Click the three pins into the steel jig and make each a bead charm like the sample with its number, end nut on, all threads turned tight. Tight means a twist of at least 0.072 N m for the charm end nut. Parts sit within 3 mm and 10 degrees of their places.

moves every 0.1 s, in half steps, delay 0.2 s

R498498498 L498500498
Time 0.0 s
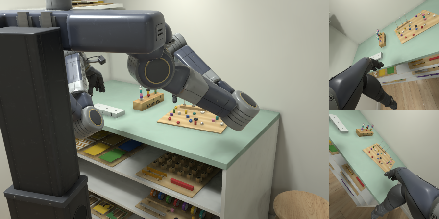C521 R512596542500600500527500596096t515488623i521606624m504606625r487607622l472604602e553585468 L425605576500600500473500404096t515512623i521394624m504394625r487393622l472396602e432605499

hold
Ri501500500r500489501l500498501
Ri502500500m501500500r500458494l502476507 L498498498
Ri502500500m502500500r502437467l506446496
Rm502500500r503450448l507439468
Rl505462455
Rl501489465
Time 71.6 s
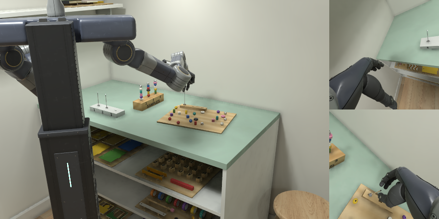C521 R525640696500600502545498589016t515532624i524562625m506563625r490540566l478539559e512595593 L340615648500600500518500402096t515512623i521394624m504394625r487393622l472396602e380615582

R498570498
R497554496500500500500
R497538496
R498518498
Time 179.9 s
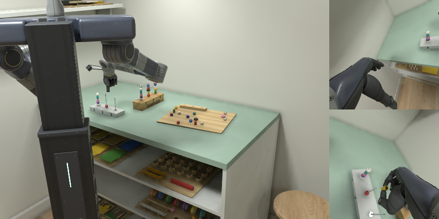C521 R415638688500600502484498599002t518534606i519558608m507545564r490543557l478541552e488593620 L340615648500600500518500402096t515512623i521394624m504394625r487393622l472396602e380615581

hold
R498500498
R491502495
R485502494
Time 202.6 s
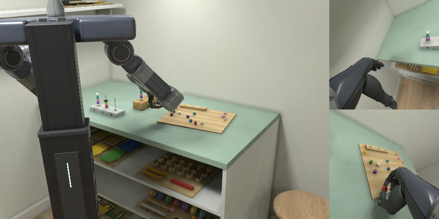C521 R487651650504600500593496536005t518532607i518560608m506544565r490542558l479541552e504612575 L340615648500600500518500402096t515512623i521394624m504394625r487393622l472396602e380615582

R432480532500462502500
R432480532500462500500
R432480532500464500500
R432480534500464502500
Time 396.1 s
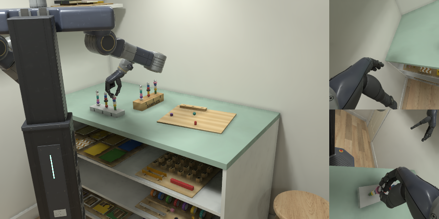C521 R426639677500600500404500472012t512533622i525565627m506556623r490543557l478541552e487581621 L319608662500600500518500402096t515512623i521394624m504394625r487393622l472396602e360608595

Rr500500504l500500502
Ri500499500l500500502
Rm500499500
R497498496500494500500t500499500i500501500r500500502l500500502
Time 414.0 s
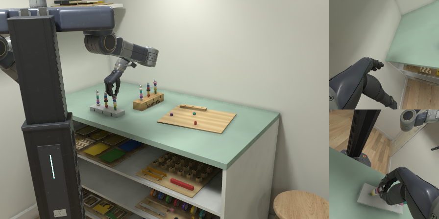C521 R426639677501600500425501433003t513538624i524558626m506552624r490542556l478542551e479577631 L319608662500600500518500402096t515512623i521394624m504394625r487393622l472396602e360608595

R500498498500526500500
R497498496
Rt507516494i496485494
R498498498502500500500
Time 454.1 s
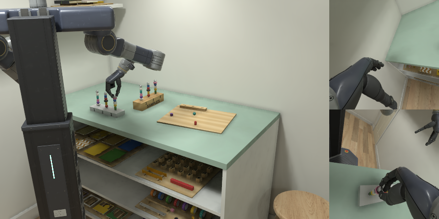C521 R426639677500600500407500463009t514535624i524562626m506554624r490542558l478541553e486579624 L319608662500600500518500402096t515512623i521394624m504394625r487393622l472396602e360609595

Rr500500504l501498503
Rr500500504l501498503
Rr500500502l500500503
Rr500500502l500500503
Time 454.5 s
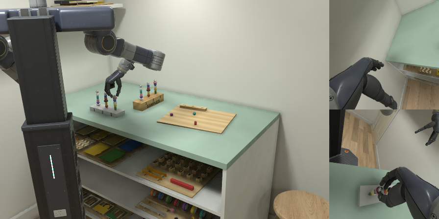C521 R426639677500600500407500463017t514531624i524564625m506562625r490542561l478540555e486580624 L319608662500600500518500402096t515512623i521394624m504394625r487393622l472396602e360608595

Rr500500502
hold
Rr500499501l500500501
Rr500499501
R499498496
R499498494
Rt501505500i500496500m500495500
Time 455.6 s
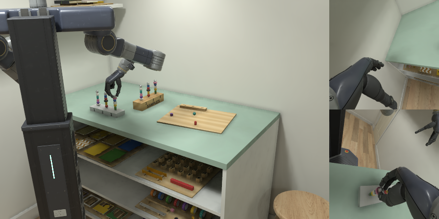C521 R426639677500600500407500463012t515533624i524561625m506559625r490540566l478539559e486580623 L319608662500600500518500402096t515512623i521394624m504394625r487393622l472396602e360608595

Rm500495500
Rt501503499i499499499m500499499
R499500496t501508498i499496499m500498498r500500499l501500499
Rt501507499m500499499r500500497l501500497
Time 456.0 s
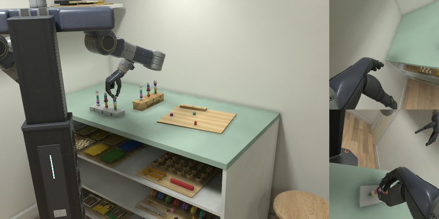C521 R426639677500600500407500463010t515532624i524561625m506553626r490540566l478539559e486580623 L319608662500600500518500402096t515512623i521394624m504394625r487393622l472396602e360608595

Rm500499499
Rt501506498i500496499m500498499r500500497
Rt501507498i499495499r500500497l500500498
Rl500500498
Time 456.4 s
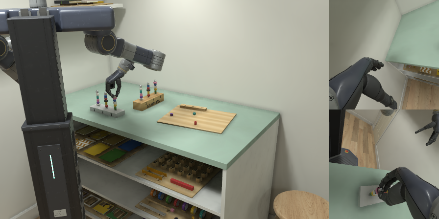C521 R426639676500600500407500463007t515535624i524560625m506554625r490540563l479539557e486580623 L319608662500600500518500402096t515512623i521394624m504394625r487393622l472396602e360608595

Rr500500497l500501498
Rr500500497l501501498
hold
Rt501507498r499501498l500501498
R498498498500518498500e509498491
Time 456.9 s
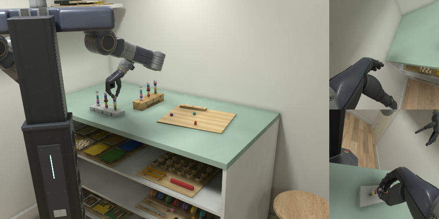C521 R426639676500600500407500463006t515535624i523559625m506553625r491540559l479540554e486580623 L319608662500600500518500402096t515512623i521394624m504394625r487393622l472396602e360608595

R500498498500552498500
R500498498500572500500r500501499l500500499e536514440
R500498498502578502500t502508498i499495498
R500498498502580500500t503509498i499494498m500498499r500502499
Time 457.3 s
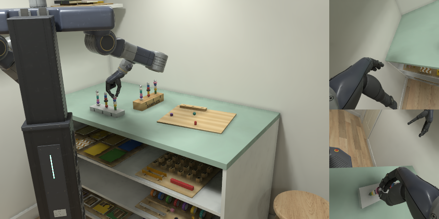C521 R426639677501600500401501488006t514535624i523559625m506553624r490541557l478541552e489580619 L319608662500600500518500402096t515512623i521394624m504394625r487393622l472396602e360608595

R498498498500580500500t504509497i499493498m500498499e525504450
R496498499500560502500t505509497i499492497m500498499l500501499
R497496496502528502500i499491497m500497499
R497498496t505508498
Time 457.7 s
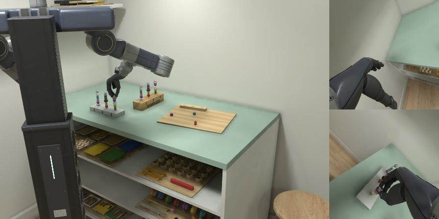C521 R426639677500600500411500545003t513538623i524560626m506551624r490543556l478541551e496583606 L319608662500600500518500402096t515512623i521394624m504394625r487393622l472396602e360608595

R498498498
hold
R499498496500518500500
R499500496498552498500
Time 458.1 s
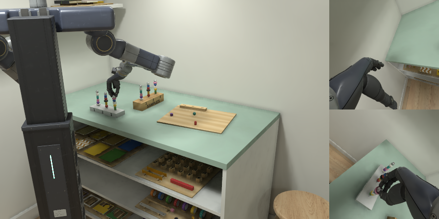C521 R426639677500600501414499551002t513537624i525559625m506549623r490543556l478542551e497583603 L319608662500600500518500402096t515512623i521394624m504394625r487393622l472396602e360608595

R499500494498572498500t506507498m500501500
R499498494500578500500t506507498m500500499
R497498494502580500500t502509497i498495498
R497498496502580500500i499495499m500498500
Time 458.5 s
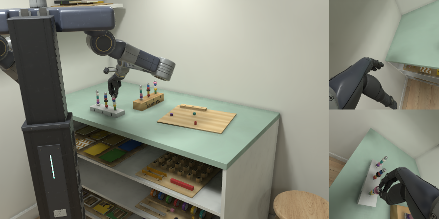C521 R427639676500600499441501581000t514539623i524557625m506550623r490543556l478542551e497585600 L319608662500600500518500402096t515512623i521394624m504394625r487393622l472396602e360609595

R495496497502562500500i499496499
R495496497500530500500t502506498
Rt502506498i499497499
R497500496
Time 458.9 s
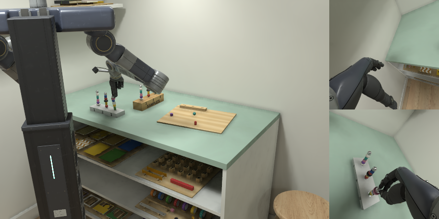C521 R427639676500600501488499599000t514541622i523555624m506551624r490543556l478542551e488598596 L319608662500600500518500402096t515512623i521394624m504394625r487393622l472396602e360609595

hold
Rt502504499i500498500m500499499l500499501
Rt501498500i500502500m500504500r500500503
Rt501491502i501507501m500510501r500496506l501497505
Rt501489502i501508501m500511502r500498505l501498508
Rt501488502i501507501m500508501
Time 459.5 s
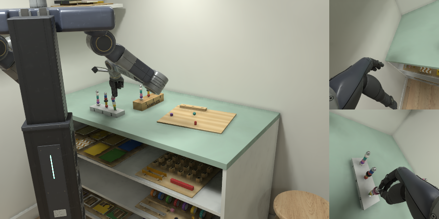C521 R427639676500600500489500599000t514542622i523555625m507552624r490543557l478541551e488599597 L319608662500600500518500402096t515512623i521394624m504394625r487393622l472396602e360608595

Ri500503500r500500502
Rt500498500r500500502
Rt500501500r500500502
Rr500500502
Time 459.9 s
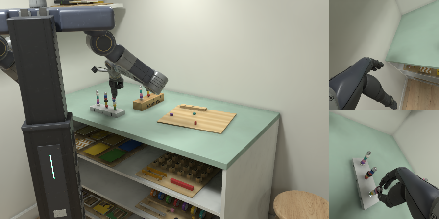C521 R426639676500600500488500599018t515530624i524563626m506563625r490541562l478539559e488599597 L319608662500600500518500402096t515512623i521394624m504394625r487393622l472396602e360609595

Rr500500502
hold
Rr500500501
hold
R495498497
R489500494
R487500494t500505500i500495500m500495500
hold
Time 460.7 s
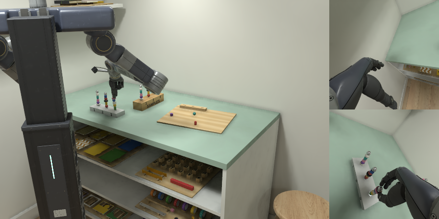C521 R426639676500600500488500599018t515530624i524563625m506563625r490541566l478539559e488599597 L319608662500600500518500402096t515512623i521394624m504394625r487393622l472396602e360608595

Rt500505500i500495500m500495500
Rt500501500i500495500m500502500
Ri500495500
Rt500502499i500499499m500499499
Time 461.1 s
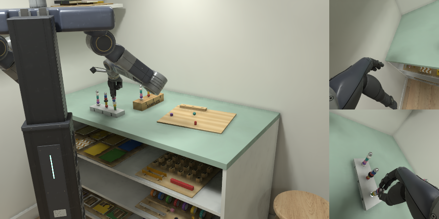C521 R425639676500600500488500599010t515534625i524559626m507559626r490541566l478539559e487600597 L319608662500600500518500402096t515512623i521394624m504394625r487393622l472396602e360608595

Rt501507498i499498499m500495499
Rt501509498r500500497l501500497
Rt501509498i499497499
Rm499495499r500500497
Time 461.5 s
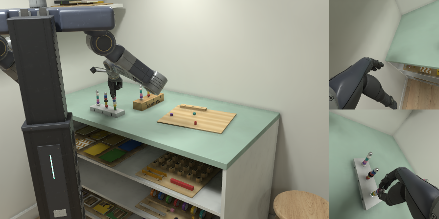C521 R425639676500600500488500599009t515534624i524556625m507560625r490541566l478539559e487600597 L319608662500600500518500402096t515512623i521394624m504394625r487393622l472396602e360609595

Rm499495498r500500497l501500498
Rt500508497l501500498
Rt500509497m500495498r500500497l500500498
Rr500500497l500500498
Rl500500498
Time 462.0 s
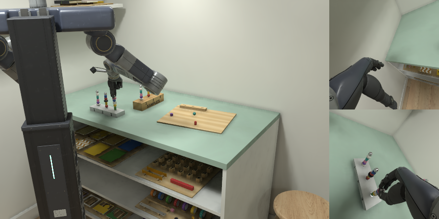C521 R425639676500600500488500599007t515536624i524556625m506559626r490540561l479539555e487600597 L319608662500600500518500402096t515512623i521394624m504394625r487393622l472396602e360609595

R500498498500514500500i499497499m500494498r500501498l500501498
R500498500500538500500r500501498
R498500500500554500500t501510497m500494497l500501499e455532521
R498500500500560500500m500493497r499501499l500501499
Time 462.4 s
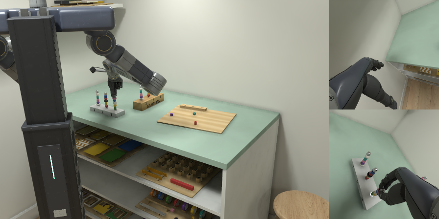C521 R425639676500600500497500600007t515536624i523556625m506560626r490541558l479540552e486601597 L319608662500600500518500402096t515512623i521394624m504394625r487393622l472396602e360608595

R500500500500546498500t502511497
R500498498500522498500m499492497r500501499l500501499
Rr500502499
hold
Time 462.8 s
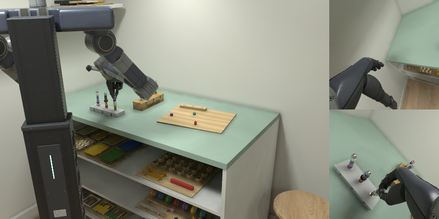C521 R425639676500600500533500595006t514536624i523555625m507560626r490542557l478541551e476607602 L319608662500600500518500402096t515512623i521394624m504394625r487393622l472396602e360608595

hold
hold
hold
R498500500
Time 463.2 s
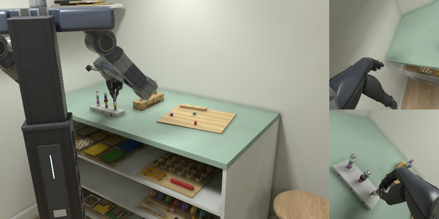C521 R425639676500600500534500594006t514537624i523555625m506560626r490543556l478542551e476607602 L319608662500600500518500402096t515512623i521394624m504394625r487393622l472396602e360608595

hold
Rt503510497m500491496
hold
hold
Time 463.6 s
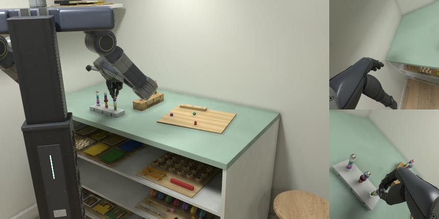C521 R425639676500600500534500594006t514536624i523555625m506560626r490543556l478542551e476607602 L319608662500600500518500402096t515512623i521394624m504394625r487393622l472396602e360608595

R500498498t501505498i500499499m500496498
Rt499500500i500499500m499500500
Rt500499500i500502500m500502500
Rt500498500i500503500m500503500
Rt500497500i500505500m500504500
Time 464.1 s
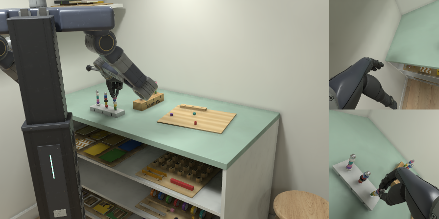C521 R425639676500600500533500594008t514535624i523555625m506561626r490543556l478542551e476607602 L319608662500600500518500402096t515512623i521394624m504394625r487393622l472396602e360608595

Rt500496500m500504500
Ri500504500m500501500r500499502l500499501
Rm500499500r500498504l500498504
Rt501500500r500497505l501497504
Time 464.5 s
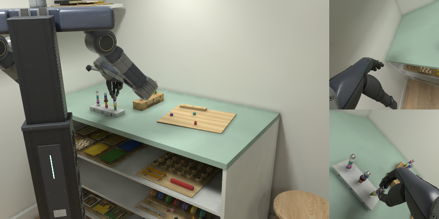C521 R425639676500600500534500594016t514531625i523560625m506565626r490543556l478542551e476607602 L319608662500600500518500402096t515512623i521394624m504394625r487393622l472396602e360608595

Rt501500500i500501501r500499506l501499505
hold
Rr500501503l500500503
Rr500500502
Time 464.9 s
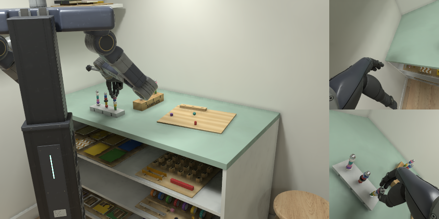C521 R425639676500600500534500594018t515531624i523563625m506564626r490541562l478539556e476607602 L319608662500600500518500402096t515512623i521394624m504394625r487393622l472396602e360608595

R500498498502484500500t500498500i500502500m500501500l500500502
R500498498502458500500r500499501e538478482
R502498498500434500500r500499501
R502500498498414500500
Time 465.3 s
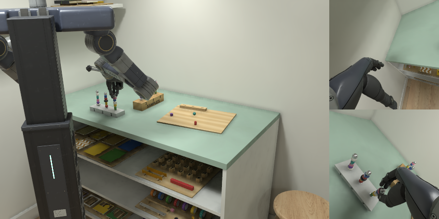C521 R425639677500600501524499597019t515530624i523564626m506564626r490541565l478539559e477607601 L319608662500600500518500402096t515512623i521394624m504394625r487393622l472396602e360608595

R500500498500406500500r500500501e574422493
R502498498500410502500
R502498498500414502500
R500496500500418502500e527436530
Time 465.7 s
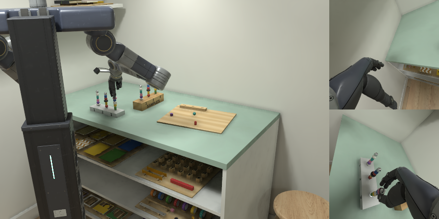C521 R426640676501600500461501592021t515529624i523565626m506565626r490540566l478539559e491595598 L319608662500600500518500402096t515512623i521394624m504394625r487393622l472396602e360608595

R500496500500422500500
R500496500500420500500
R498496500500416502500
R498498500500412502500
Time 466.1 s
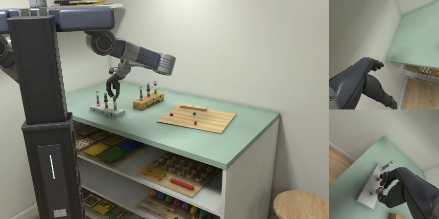C521 R426640676502600500415501552021t515529624i523565626m506565626r490540566l478539559e498580604 L319608662500600500518500402096t515512623i521394624m504394625r487393622l472396602e360608595

R498498500500406502500
R498498498500400500500e450482584
R498498498500398500500
R498498500500400500500e432470587
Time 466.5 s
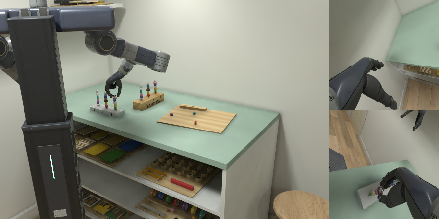C521 R426639677500600500401500486021t515529624i523565626m506565626r490540566l478539559e491580616 L319608662500600500518500402096t515512623i521394624m504394625r487393622l472396602e360608595

R498498498500400498500
R498498498502404498500
R497500496502418500500e439476550
R499500496500438498500
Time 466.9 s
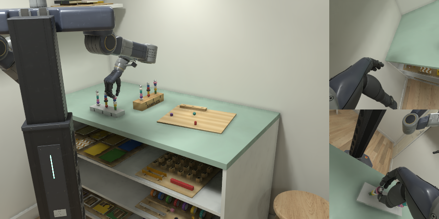C521 R426639677500600500439500421021t515529624i523565626m506565626r490540566l478539559e477574634 L319608662500600500518500402096t515512623i521394624m504394625r487393622l472396602e360609595

R500498498500468498500
hold
hold
hold
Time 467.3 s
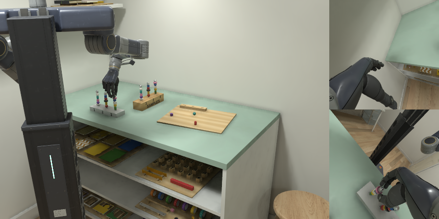C521 R426639677500600500472500404021t515529624i523565626m506565626r490540566l478539559e468570642 L319608662500600500518500402096t515512623i521394624m504394625r487393622l472396602e360608595

hold
R500498498t500502500i500499500m500499500
R502498498t500505500i500495500m500495500
Rt500505500i500494500m500494500
Rt500505500i500494500m500494500
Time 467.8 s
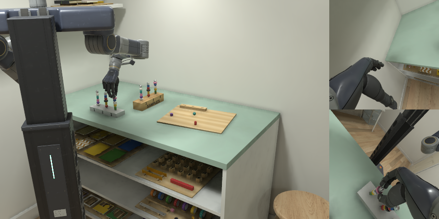C521 R426639677500600500472500404019t515530624i523564626m506564626r490540566l478539559e468570642 L319608662500600500518500402096t515512623i521394624m504394625r487393622l472396602e360608595

Rt500505500i500498499m500494499
Rt500503500m500499499
Rt501505498i500496499m500497498r500500499
Rt501509496i499493498m500495497r500500497l501500498
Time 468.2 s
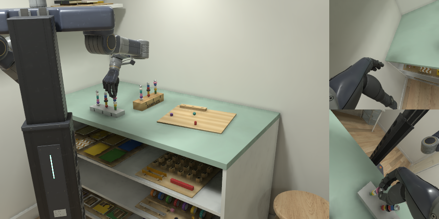C521 R426639677500600500472500404010t515534625i524559626m506559626r490540566l478539559e468570642 L319608662500600500518500402096t515512623i521394624m504394625r487393622l472396602e360608595

R499500496t501512495i499491497m500493497
Rr500500497l501501497
Ri498493498r500500497
Rm499495498r500500497l501500498
Rr500500497l500500498
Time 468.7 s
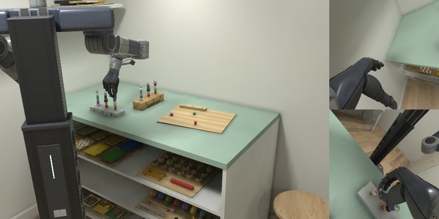C521 R426639677500600500472500404007t515536624i525557625m507557625r490540563l479540557e468570642 L319608662500600500518500402096t515512623i521394624m504394625r487393622l472396602e360608595

hold
Rr500501497l500500498
hold
Rr500501498l500501498
hold
R498498498500504500500r499501498l500501498
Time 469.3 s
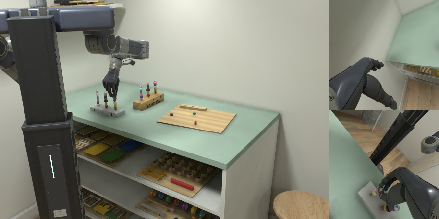C521 R426639677500600500472500404006t514536624i524558626m506557625r490541558l479540553e468570642 L319608662500600500518500402096t515512623i521394624m504394625r487393622l472396602e360608595

R500498498500532500500
R499498496500564500500
R499498496502578500500t503511497r500502499e556516457
R499498496502580500500
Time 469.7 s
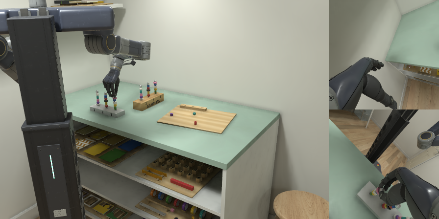C521 R426639677500600500456500410006t513536623i524557625m506557625r490542556l478541551e470571640 L319608662500600500518500402096t515512623i521394624m504394625r487393622l472396602e360608595

R499498496500578502500
R497498496500572502500e548520444
R498498498500546500500t506511497m500493497
hold
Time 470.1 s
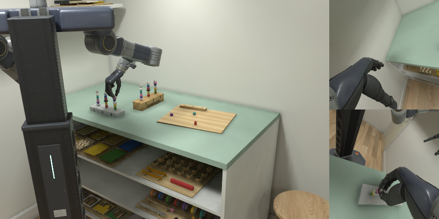C521 R426639677500600500413500451006t512536623i523556625m506558626r490543555l478541551e483576629 L319608662500600500518500402096t515512623i521394624m504394625r487393622l472396602e360608595

hold
hold
R499500496500534500500
R499500494500568500500e538516442
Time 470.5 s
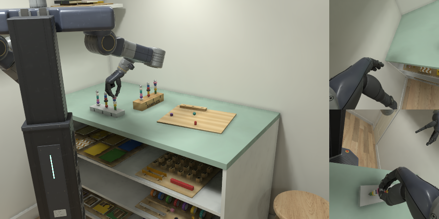C521 R426639677500600500407500463006t514536624i523556625m506559626r490543555l478541551e486577625 L319608662500600500518500402096t515512623i521394624m504394625r487393622l472396602e360608595

R501498494502578500500
R501498496502578500500t502511496i500498499e533508438
R497500496500580502500
R497500496500574502500t498505498i501502501e524496456
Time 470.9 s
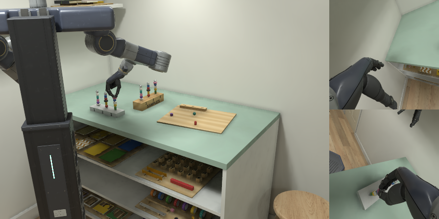C521 R426639676501600500401501510004t518537624i523553624m506559626r490543555l478541551e493579614 L319608662500600500518500402096t515512623i521394624m504394625r487393622l472396602e360609595

R498498498500546502500t496503499i499500500
Rt497505498i499498499m500495497
Rt497504499i500498499m500496498
Rt498503499i501500500m500497499
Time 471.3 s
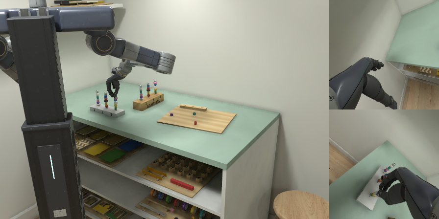C521 R426639676499600500414499551000t518540623i523554624m506556625r490543555l478541551e498579605 L319608662500600500518500402096t515512623i521394624m504394625r487393622l472396602e360608595

Rt498503499i500499500
Rt498501499i499500500m500498499r500499501l500500501
Rt497496501i500504501m500502500r500499502l501498502
Rt497491502i501508501m500506500r500496506l501498505
Rt497489502i501509501m500507501r500498509l501498507
Rt497489502
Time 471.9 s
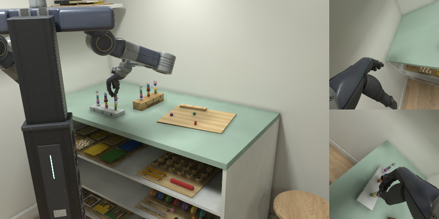C521 R426639676499600500414499551000t518541622i523555624m507556625r490542556l478541552e498579605 L319608662500600500518500402096t515512623i521394624m504394625r487393622l472396602e360608595

Rt497493501
Rt499498500r500500502l500500502
Rt500501500
hold
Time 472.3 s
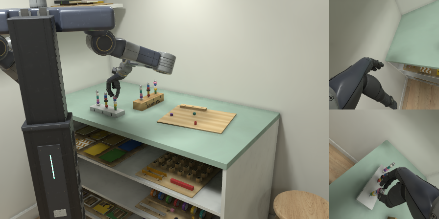C521 R426639676500600500414499551019t515529625i524563625m507563625r490540565l479539559e498579605 L319608662500600500518500402096t515512623i521394624m504394625r487393622l472396602e360608595

R497498496
Rt500501500
hold
Rt501500500m500501500
Rt500498500i500502500m500503500
hold
Rt500498500
hold
